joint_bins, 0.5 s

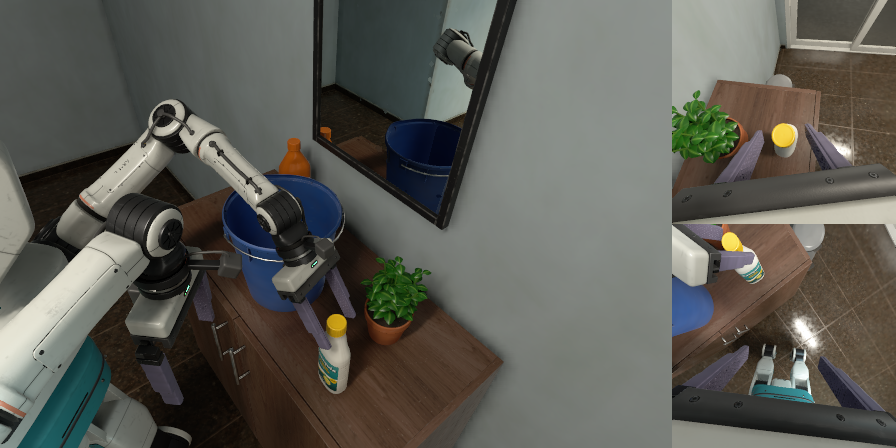R joints 135 4 -96 76 -46 98 -107, 371 37 318, 0 0 -100, 0 -100 0, 128. L joints -43 141 48 96 116 -50 15, 584 187 206, 44 -24 -86, -47 -88 0, 76. Torso joints 327. Camera 597 -281 891, -4 74 -67, 99 10 5

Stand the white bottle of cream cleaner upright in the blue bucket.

128 128 128 128 128 128 128 255 128 127 128 128 128 129 128 81 128
